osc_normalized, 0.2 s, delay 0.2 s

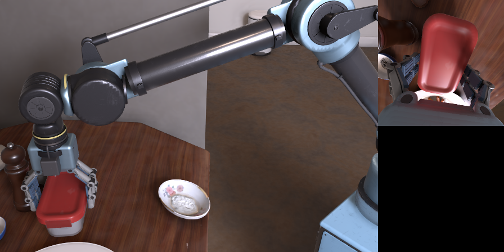R 681 762 55, 1 1 -100, -59 -80 -1, 106. Camera 29 980 645, 63 -56 -53, -66 -75 0

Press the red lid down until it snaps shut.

[0.001, 0.004, 0.027, 0.000, 0.000, 0.000, -0.87]
